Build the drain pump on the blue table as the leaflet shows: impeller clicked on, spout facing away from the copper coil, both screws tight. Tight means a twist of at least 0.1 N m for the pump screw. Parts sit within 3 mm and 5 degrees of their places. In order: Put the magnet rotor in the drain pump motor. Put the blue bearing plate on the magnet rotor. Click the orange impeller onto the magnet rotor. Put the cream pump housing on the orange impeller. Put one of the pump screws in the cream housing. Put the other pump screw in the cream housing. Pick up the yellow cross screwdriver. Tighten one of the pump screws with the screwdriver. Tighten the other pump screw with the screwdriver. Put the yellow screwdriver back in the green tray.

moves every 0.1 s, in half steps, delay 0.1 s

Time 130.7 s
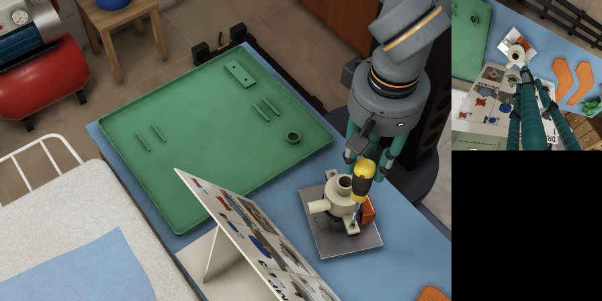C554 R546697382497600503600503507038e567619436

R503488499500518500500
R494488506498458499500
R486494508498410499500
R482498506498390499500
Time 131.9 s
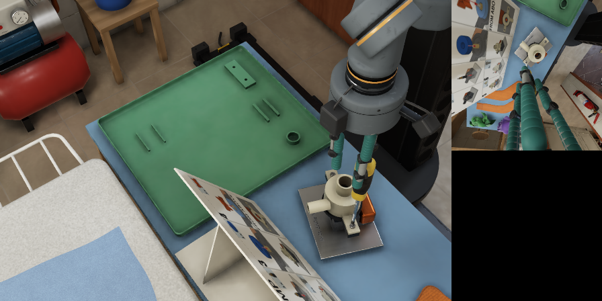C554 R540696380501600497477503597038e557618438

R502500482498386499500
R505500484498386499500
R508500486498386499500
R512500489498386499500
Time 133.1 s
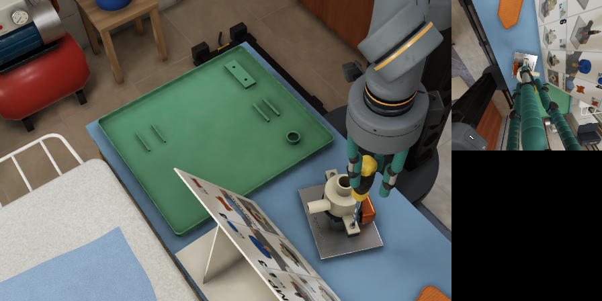C554 R547696375504600504467505406038e554628430

R502500504500476500500
hold
hold
R500498500500500500500
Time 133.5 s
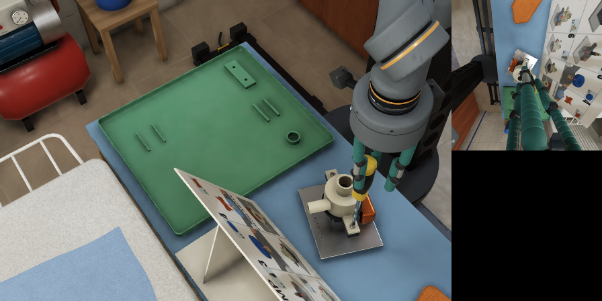C554 R548696376503600504486505401038e555628431

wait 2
R500500500
hold
R499506502
R499510502
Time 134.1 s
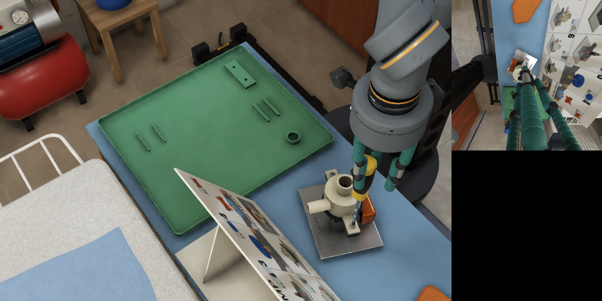C554 R548696376503600504486505401038e555628431

R499510502
R498508499500506500500
R493506496500546500500
R490506489502590501500
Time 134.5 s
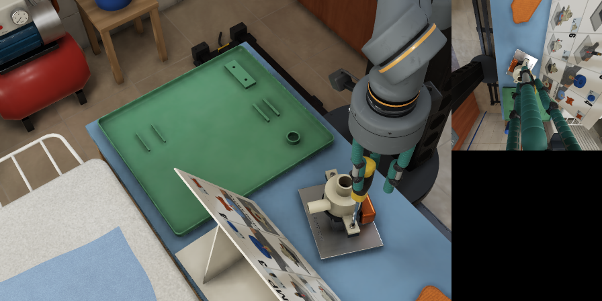C554 R548697376504600504484505401038e554628431

R483506489503612499500
R485506493502616501500
R483506497502616501500
R483506501502614501500
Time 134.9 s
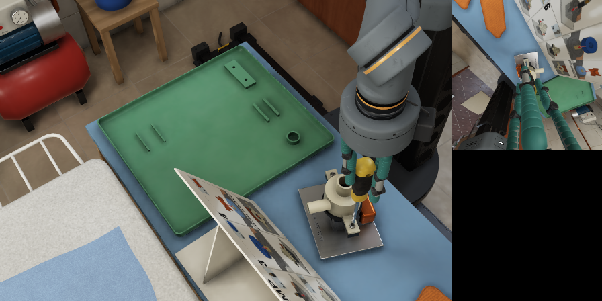C554 R545697374506600502421506438038e553628430

R483506504502616501500
R486506508502616501500
R488506511502616501500
R489506514503616499500e514472518
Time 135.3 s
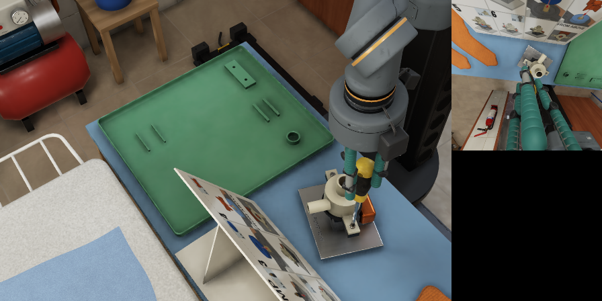C554 R541698375505600498402505518038e552625434

R493506515503616499500e518476516
R499506513504616500500
R507506516503614502500
R508506517502616501500
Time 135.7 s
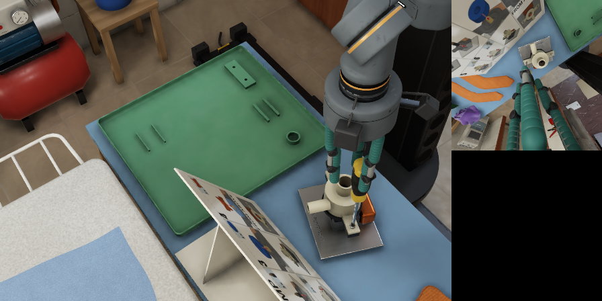C554 R540698379503600496450504586038e554619437

R510506514502616501500
R511506509503616499500
R512506507503616499500
R516506508502616501500
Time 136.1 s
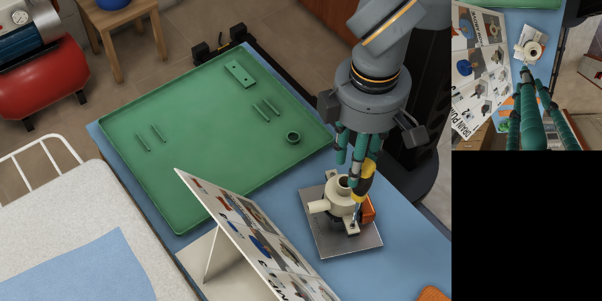C554 R542698382499600497533503595038e560616439

R518506504502616501500
R518506502502616501500
R517506496503616499500
R514504492503608499500
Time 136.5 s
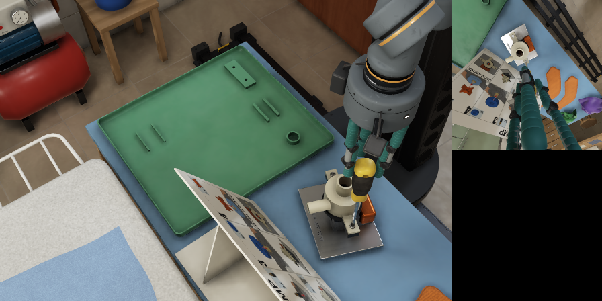C554 R545698383497600500593503537038e565616439

R508498495501568498500
R503490499500518500500
R494488506498458499500
R486492508498410499500
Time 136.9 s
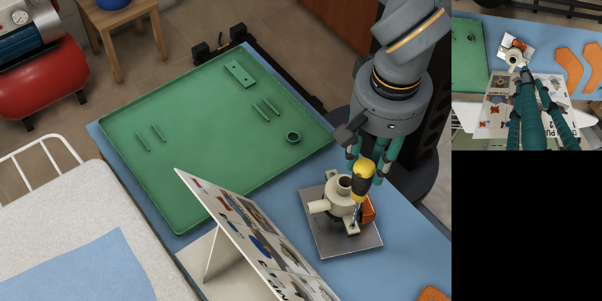C554 R547697382498600503599503489038e566618436

R481498504498390499500
R485500498500386500500
R484500495500386500500
R485500493498386499500
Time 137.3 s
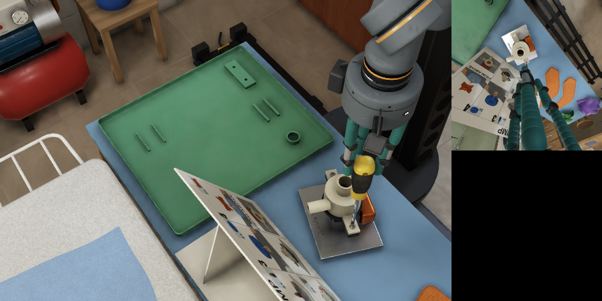C554 R544696383497600500581502559038e563616439

R484500492497386498500
R489500488498386499500
R491500485498386499500
R494500482498386499500
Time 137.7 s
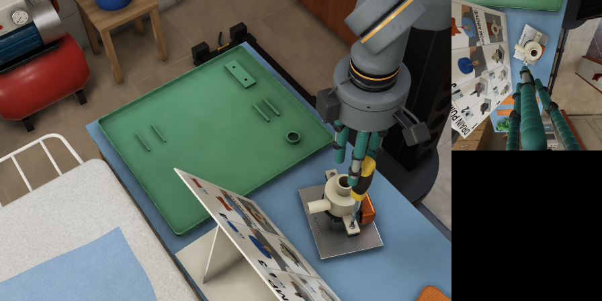C554 R541696381500600497509503600038e558617439

R496500483498386499500
R501500484498386499500
R505500484498384499500
R510500485498384499500
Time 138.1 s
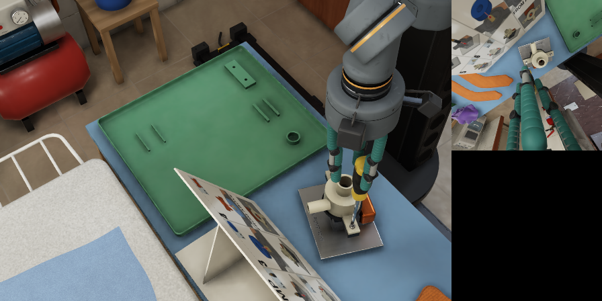C554 R540696378503600497431504572038e553621436

R513500487498384499500
R514500490498384499500
R513500494498386499500
R515500498498386499500
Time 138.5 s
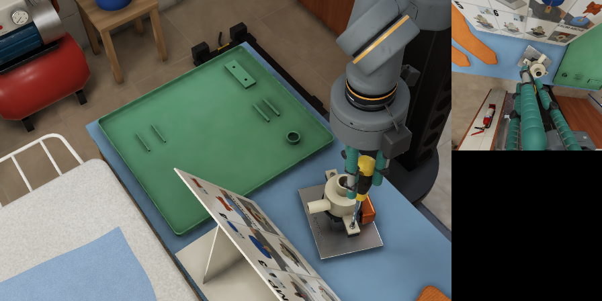C554 R542696375506600500400506494038e552626432

R518500497500386500500
R520500503500384500500
R515500510498384499500
R511500512498394499500
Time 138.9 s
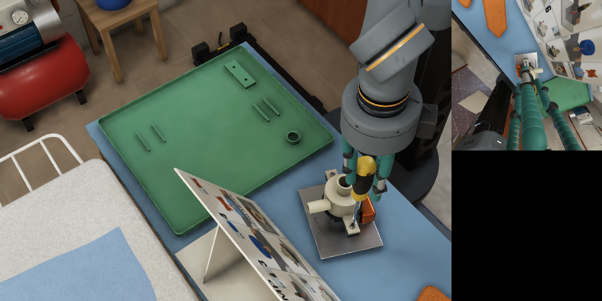C554 R546696374505600503439506421038e553629429

R506500509500434500500
R503500502
R502500501500496500500
hold
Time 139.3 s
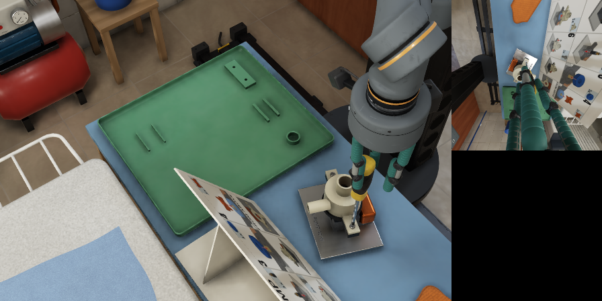C554 R548696376504600505486505401038e554628430

R499498502500500500500
hold
R501500498
hold
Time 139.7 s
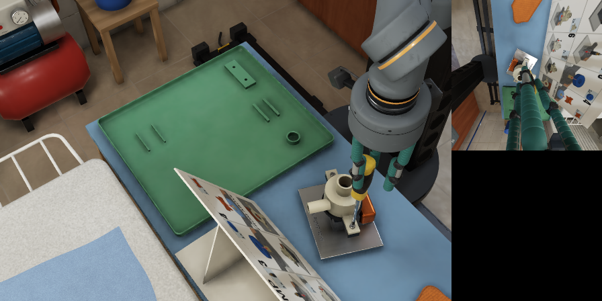C554 R548696376504600505486505401038e554628431

hold
R500504500
R500508500
R500510500
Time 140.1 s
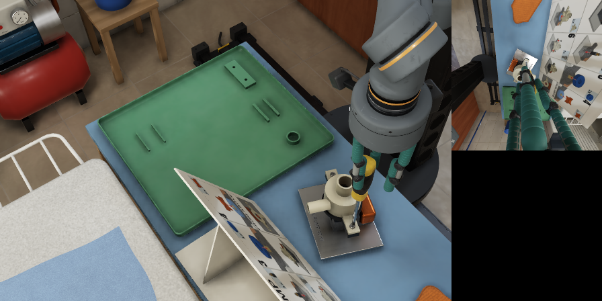C554 R548696376504600505486505401038e554628430

R498508499500506500500
R494506494500548500500
R490506489502592501500
R486506492502614501500
